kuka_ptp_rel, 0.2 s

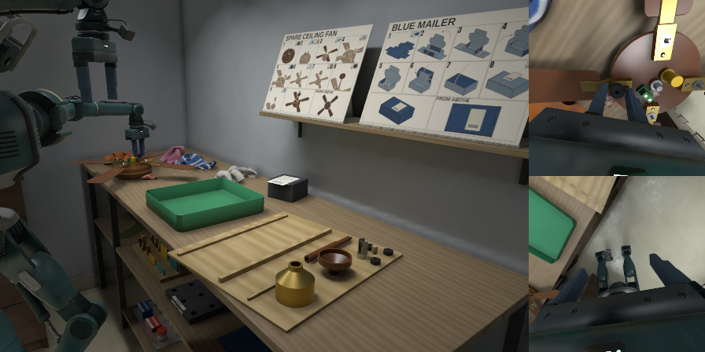R joints 150 21 -119 83 -36 96 -129, 404 -99 423, 0 0 -100, 0 -100 0, 110. L joints 90 109 -96 54 94 -85 103, 121 784 98, 0 0 -100, -37 -93 0, 32. Torso joints 356. Base. Camera 829 -946 477, -6 96 -26, 100 6 1

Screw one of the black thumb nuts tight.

R: PTP_REL {A1 0.06, A2 0.02, A3 0.02, A4 -0.01, A5 0.02, A6 0.05, A7 0.00}
L: PTP_REL {A1 -0.19, A2 0.14, A3 0.16, A4 0.25, A5 -0.06, A6 0.05, A7 26.22}
